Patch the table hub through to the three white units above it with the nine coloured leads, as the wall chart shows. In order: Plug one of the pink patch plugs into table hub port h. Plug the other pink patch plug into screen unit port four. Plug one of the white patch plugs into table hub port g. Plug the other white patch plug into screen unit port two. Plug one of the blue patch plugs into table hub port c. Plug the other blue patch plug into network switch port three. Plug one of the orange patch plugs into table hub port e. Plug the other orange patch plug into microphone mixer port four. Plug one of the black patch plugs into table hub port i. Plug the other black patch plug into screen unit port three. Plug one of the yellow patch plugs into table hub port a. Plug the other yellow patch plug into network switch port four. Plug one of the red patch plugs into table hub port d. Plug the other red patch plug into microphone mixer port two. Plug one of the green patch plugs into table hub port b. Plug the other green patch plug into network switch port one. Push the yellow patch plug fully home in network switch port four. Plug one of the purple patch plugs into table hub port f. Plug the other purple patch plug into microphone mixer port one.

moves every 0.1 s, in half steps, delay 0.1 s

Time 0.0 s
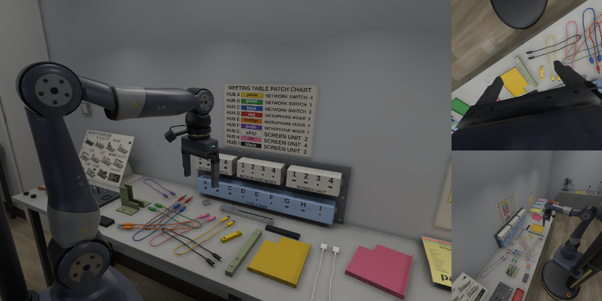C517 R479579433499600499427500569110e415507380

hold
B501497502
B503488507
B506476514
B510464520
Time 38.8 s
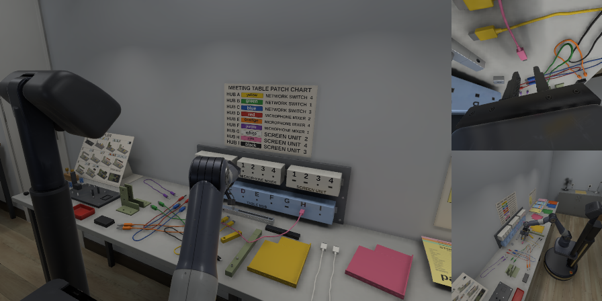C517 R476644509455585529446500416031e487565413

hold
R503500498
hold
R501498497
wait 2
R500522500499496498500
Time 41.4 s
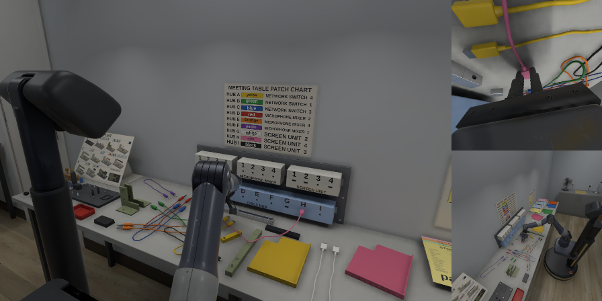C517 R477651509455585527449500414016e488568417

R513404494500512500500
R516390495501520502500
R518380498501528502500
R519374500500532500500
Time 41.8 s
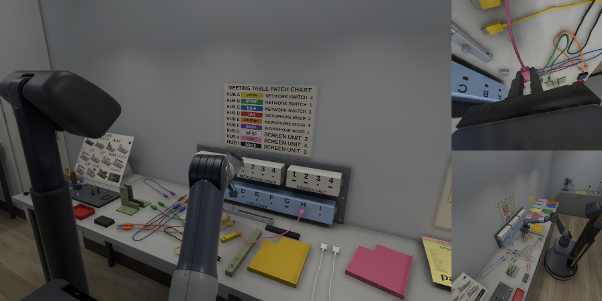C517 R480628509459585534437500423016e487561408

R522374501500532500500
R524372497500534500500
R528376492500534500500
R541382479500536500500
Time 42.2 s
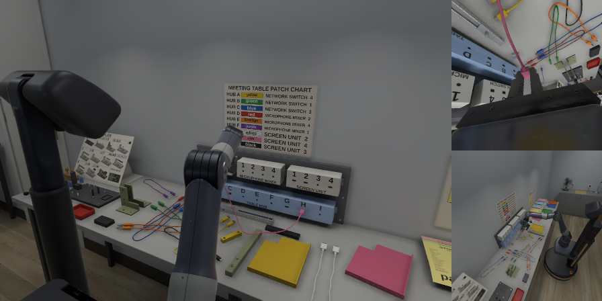C517 R486601509469585543419500441016e486556401

R556394465501538502500
R572410449503540501500
R584432434500540500500
R592458424500538500500
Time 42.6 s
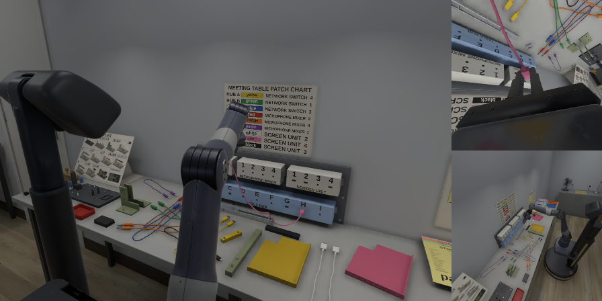C517 R500581498483585550405500468016e487551390

R597478417500536500500
R596490412499532498500
R596496412499530498500
R596500412499530498500
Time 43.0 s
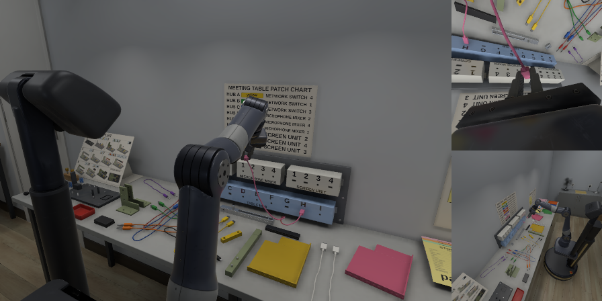C517 R521578480496585553400500492016e486547375

R598502416500530500500
R604508424500532500500
R608516435499532498500
R611526455499530498500
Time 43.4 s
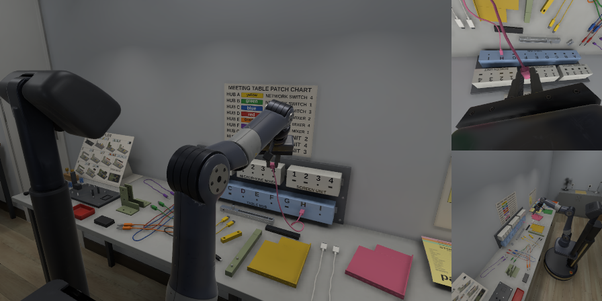C517 R544580463509584553401500516016e486545368

R610536477498526501500
R605546503500524500500
R598552522499520498500
R589554537499516498500
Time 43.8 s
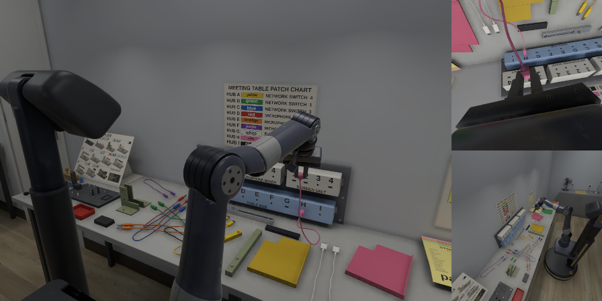C517 R567590462517585550406500533016e496548375

R582556546502516499500
R580558549502514499500
R577556549502512499500
R568552550502510499500
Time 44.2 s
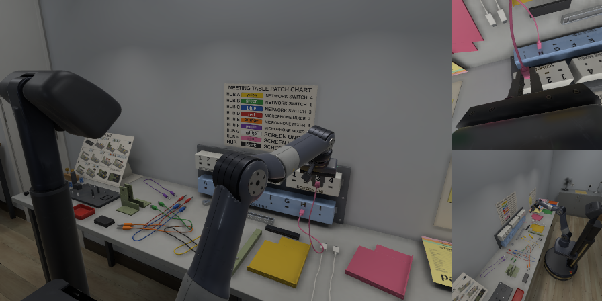C517 R582601471522585548409500542016e506554384

R553544547500508500500
R539536544
R526528538501502497500
R511514521
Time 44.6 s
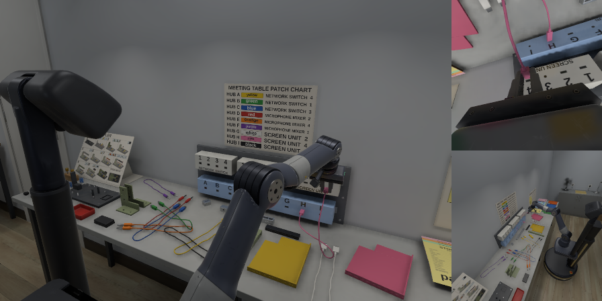C517 R594611482525585547411500546016e518565396

hold
R499496498
hold
hold
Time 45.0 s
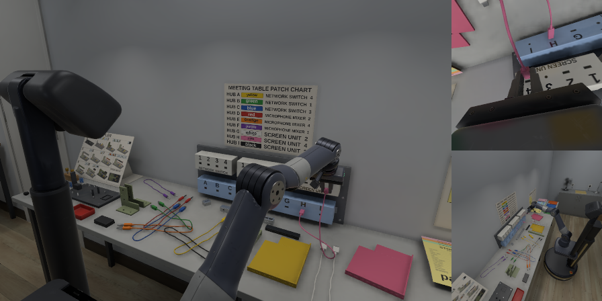C517 R594612483525585547412501547016e519566397

hold
hold
hold
hold
R508496505501502502500
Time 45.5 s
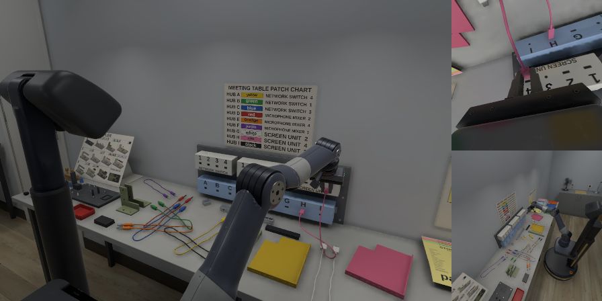C517 R594612483525585547412501547016e519566397

R518494510500502504500
R516500511
R510502508
R504502507
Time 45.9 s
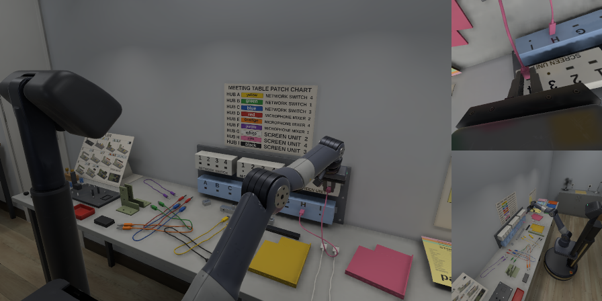C517 R597612485524585547412499547016e522570400

R504502507
R503500505
R503498505
R505498511
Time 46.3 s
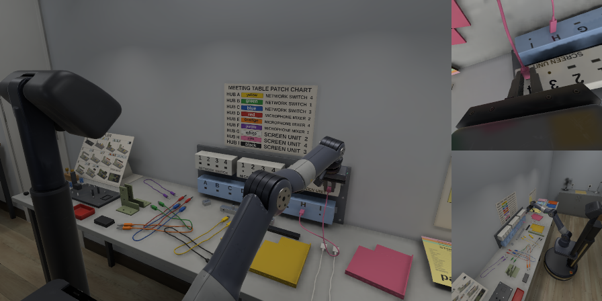C517 R599612487524585546412499547016e524572402

R507498515
R507498519
R509498523
hold
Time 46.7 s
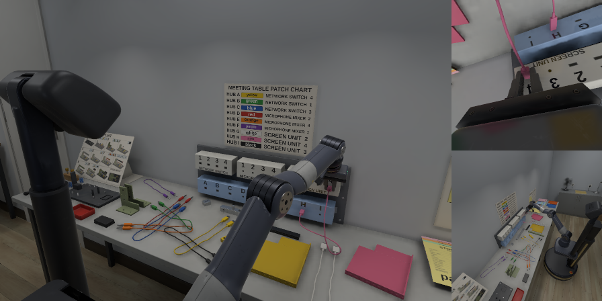C517 R600612488523586545412499548016e526576404

hold
hold
R501498506
R497498499
R496498498
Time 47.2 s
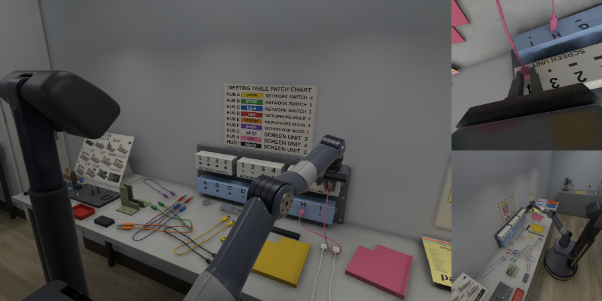C517 R600612488523586545412499548016e526576404

R496498498
hold
hold
hold
R498498501500500500515
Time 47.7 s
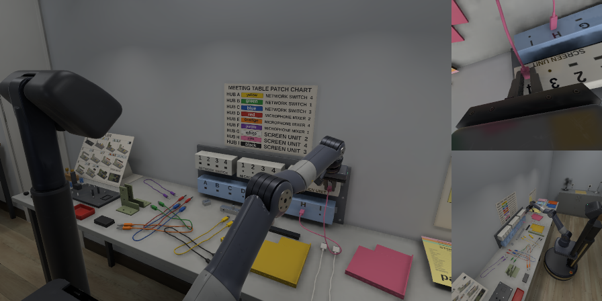C517 R600612488524585547412499548016e525574403

hold
hold
hold
R497494495
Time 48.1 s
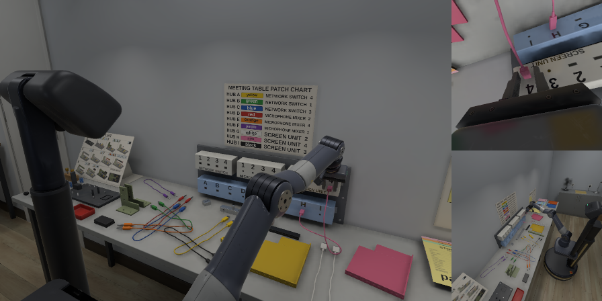C517 R599612489524585546412499548031e525574403

R491478482
R484462467
R474468443
R464490423500500500503
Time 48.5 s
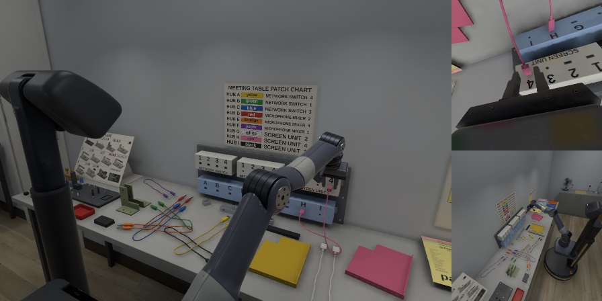C517 R596607482524585546412499548031e520567397

R459502410
R457510407
R457520407
R459530410
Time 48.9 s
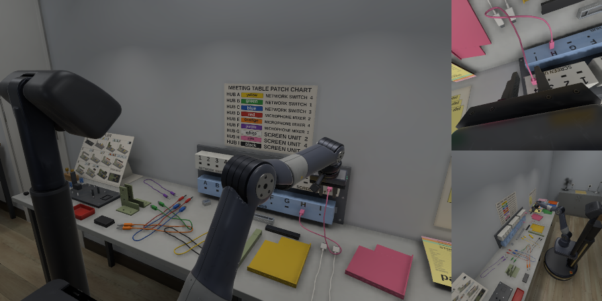C517 R587609462525585547412499548034e507553381

R466548418
R472564428500498500500
R481580446
R489586467497500499500
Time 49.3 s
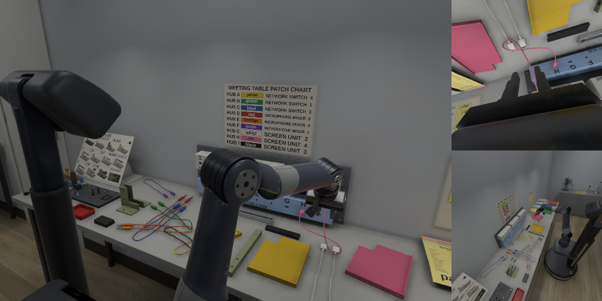C517 R581620448524584548412499547034e500549373

R497588488
R503582501
R507570507500500500500
R505552509
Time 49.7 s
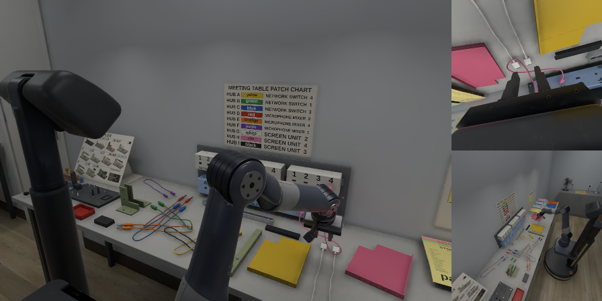C517 R580639446525585547412500547034e503550375

R501528506
hold
hold
hold
R503526505500498500494
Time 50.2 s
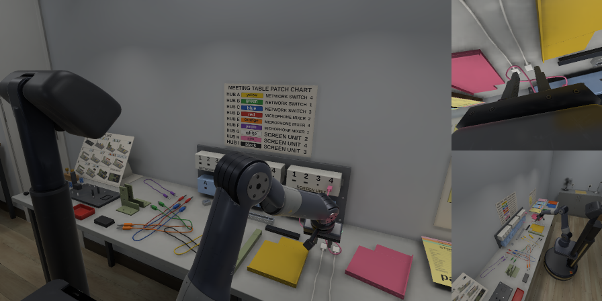C517 R581644447525585547412500547034e506552377

R506552510500494500500
R511556521500494500500
R516542530
R518528541
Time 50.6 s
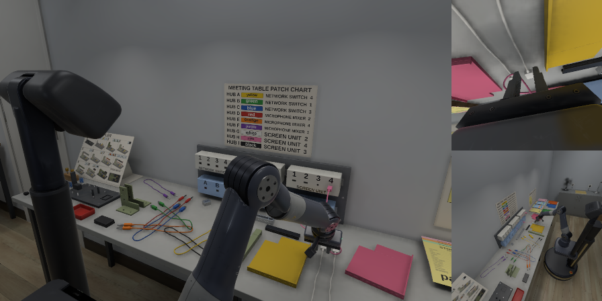C517 R583655452523585547410500544028e513557383

R519514542
R517508539
R512508528
R507504515
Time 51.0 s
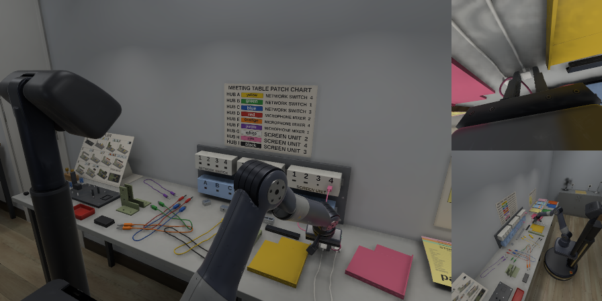C517 R587658460523585547410500544028e518561389

R502500503
hold
R499498498502498499472
hold
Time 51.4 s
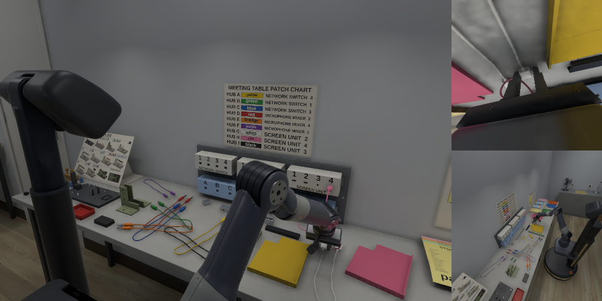C517 R588658461523585547410500544027e518561389

R499498498500500500500
hold
hold
hold
R494488487
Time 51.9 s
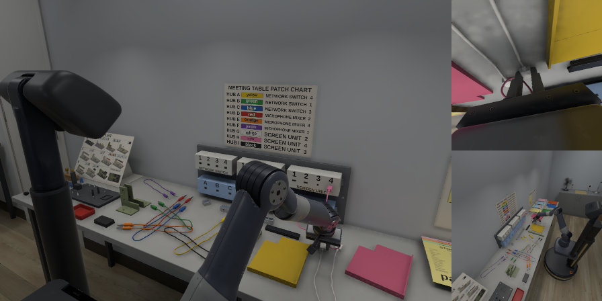C517 R588658461523585548410500544020e518561389

R489478474
R483482461
R479492454
R478490457
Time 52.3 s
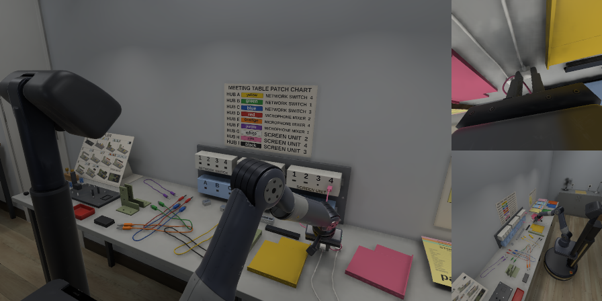C517 R585655454523585548410500544020e515558385

R481480462
R481454474
R479432485
R457426487
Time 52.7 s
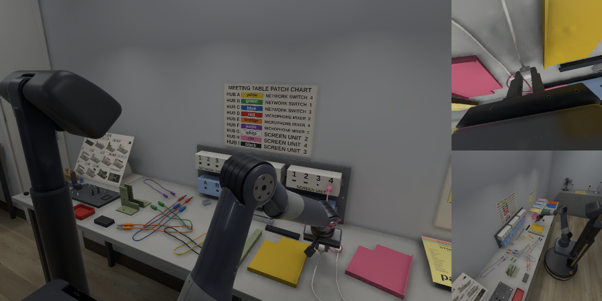C517 R580645447523585548410500544020e507552378

R430436482
R411450482500502500500
R403466487
R399480497
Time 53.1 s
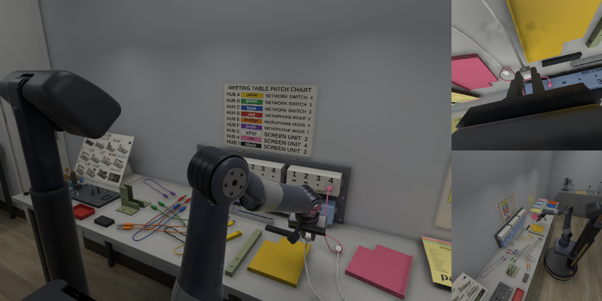C517 R562634444524585548411500545020e490546368

R399490508501502502500
R412500536
R434508564
R468514588
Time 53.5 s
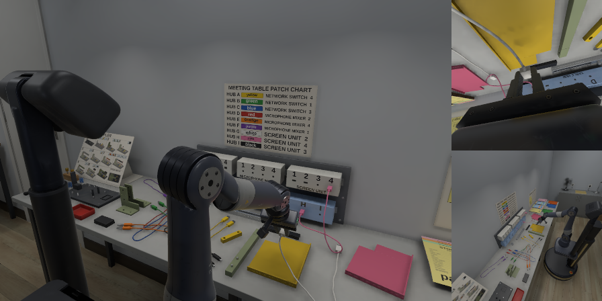C517 R545634450525585547411500546020e482545363

R496516599500502500500
R516516603
R524514600
R528514595
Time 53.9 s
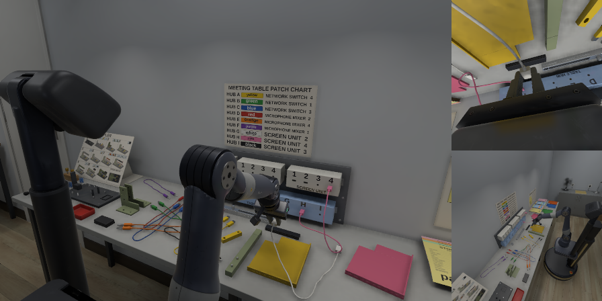C517 R545637471525585546412501547020e489548377

R528514591
R527514578
R526512564
R528512556
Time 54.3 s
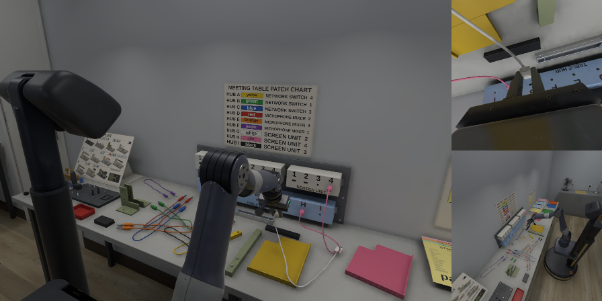C517 R550641490525585546412501547020e497555394

R528514553
R527512547
R521508538
R513504520
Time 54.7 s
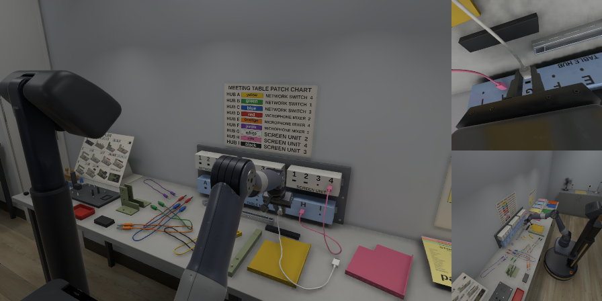C517 R557644502525585547412500547020e504564405

hold
hold
hold
hold
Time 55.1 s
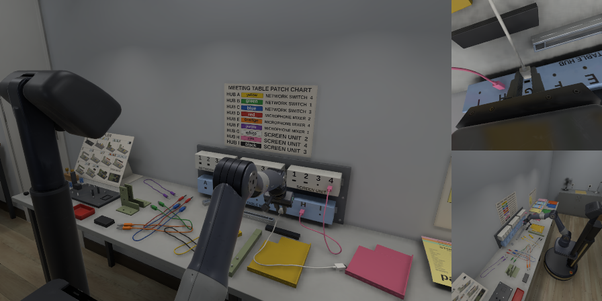C517 R557644503525585547412501547020e504564406

hold
hold
hold
hold
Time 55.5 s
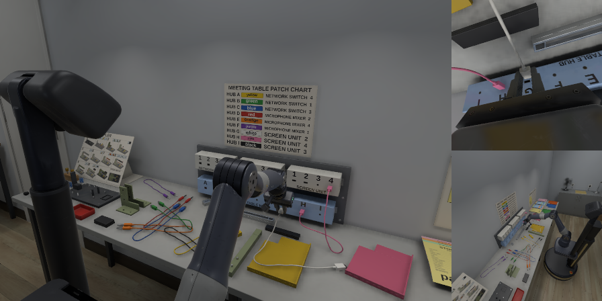C517 R557644503525585547412501547020e504564406

hold
hold
hold
R506496501501500502500
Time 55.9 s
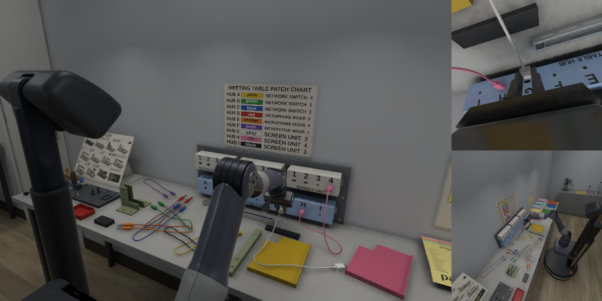C517 R557644503525585547412501547020e504564406

R512494504
R515494505501502502500
R512496504
R510500505
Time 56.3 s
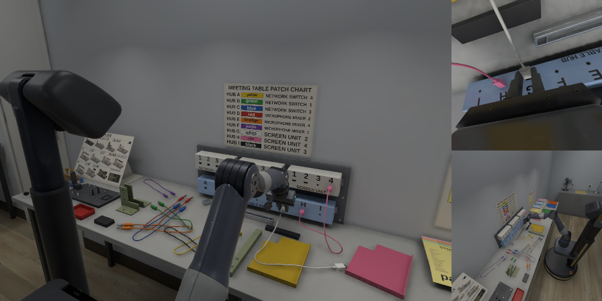C517 R560643504525585547412499547020e505565407

R507500507
R504502507
R503502505
R505500504
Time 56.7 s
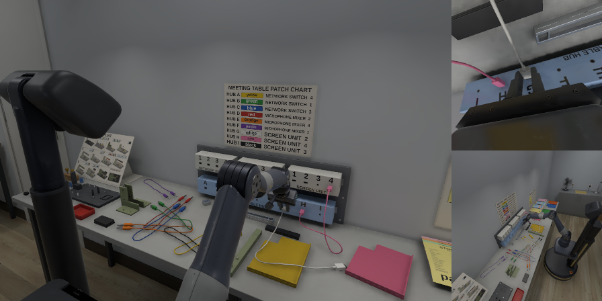C517 R561644506525585547412499547020e506567408

R504498507
R506498510
R509498515
R511498521
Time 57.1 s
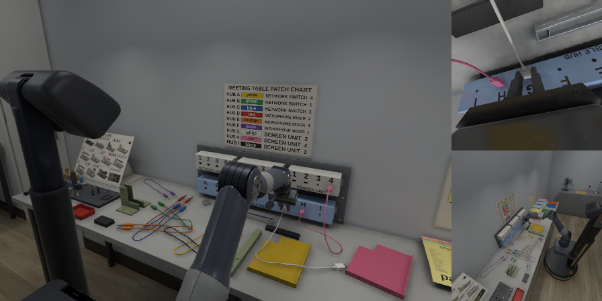C517 R562644507524585546412499547020e507568410

R512498523
R512498523
hold
hold
R504498507
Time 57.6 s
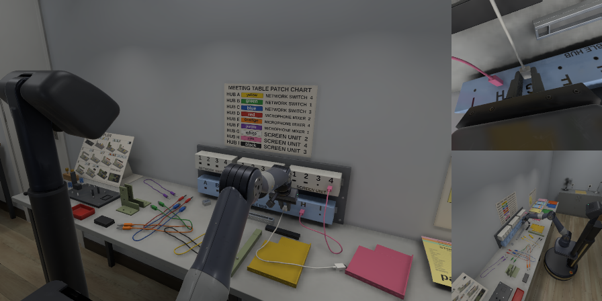C517 R563644508524586545412499547020e508570411

R499498498
R498498497
hold
hold
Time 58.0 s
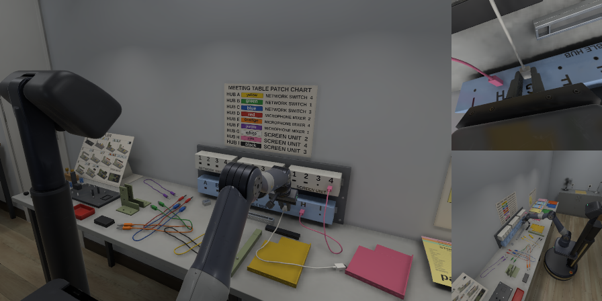C517 R563644508525585547412499547020e508569410

R500498500
R501498502500500500515
hold
hold
hold
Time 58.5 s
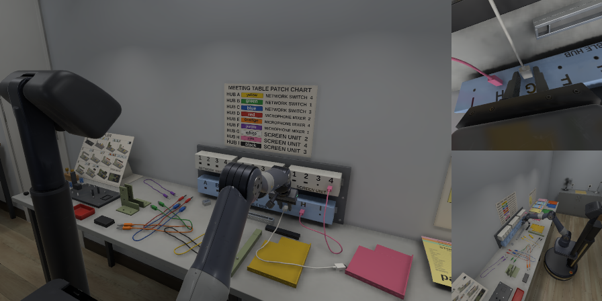C517 R563644508525585547412499547034e508569411

R500494496
R494476483
R489458467500502500500
R490450445500506500500
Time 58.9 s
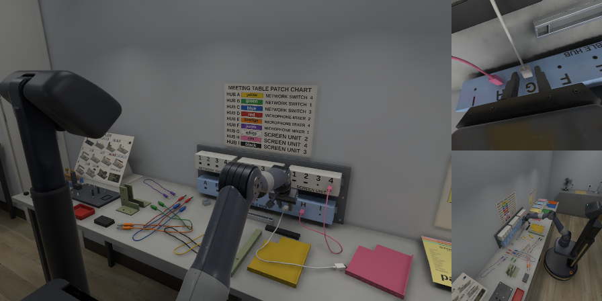C517 R562643507525585547412499547035e507568409

R494454426500512500500
R499458411500518500500
R504462404500522500500
R509464400500524500500
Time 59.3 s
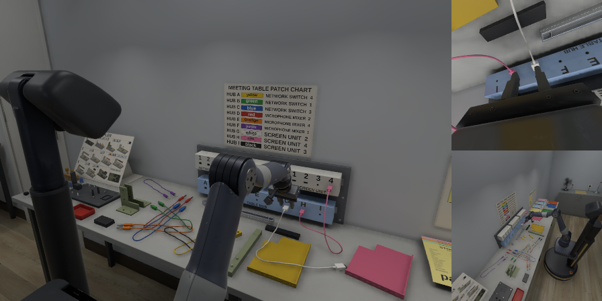C517 R561632490530584544418499557035e500555393

R517468398498526501500
R524472398498530501500
R531476398500534500500
R542484401500538500500
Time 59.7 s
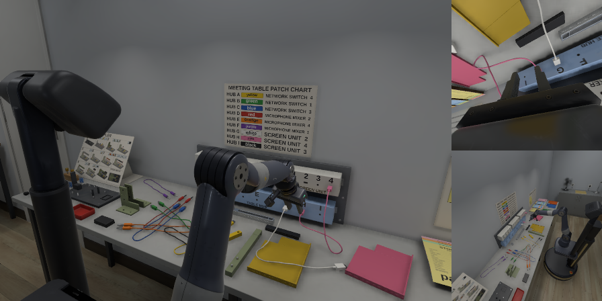C517 R565625468538585537431499573035e494549379

R552492405498540501500
R560504411498542501500
R566516417498544501500
R563534431497540499500
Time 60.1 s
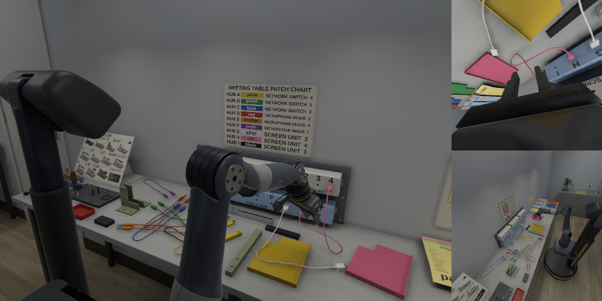C517 R576624447547585524457499590035e494548375

R560548444499536498500
R553560460500530500500
R544564473500524500500
R533560484499518498500
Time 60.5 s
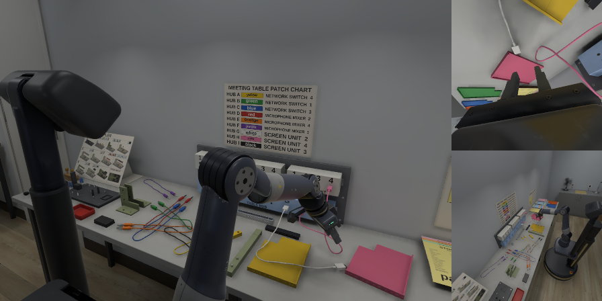C517 R589636436551585511481499598035e502551379

R524548492500512500500
R511526495
R503508498
hold
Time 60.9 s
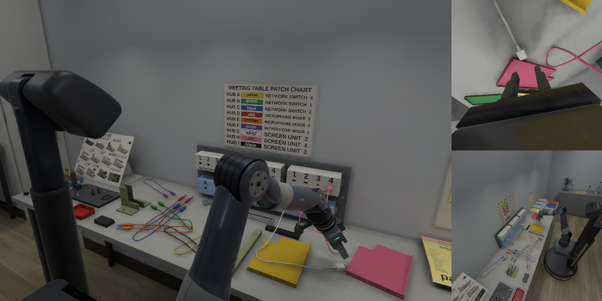C517 R593644435552585507488500599035e506553382

hold
R493520497499494498492
R490544495499490498500
R491552496500490500500
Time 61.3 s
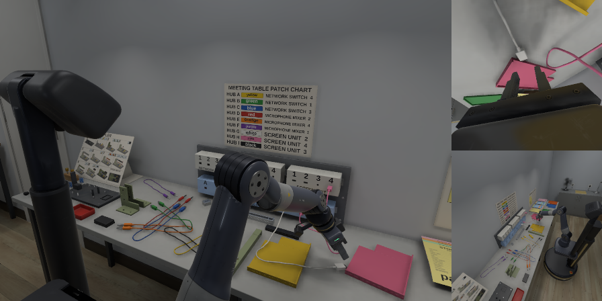C517 R592648434552585508485500599031e507554383

R493546497500494500500
R496536498
R497522499
R500510500
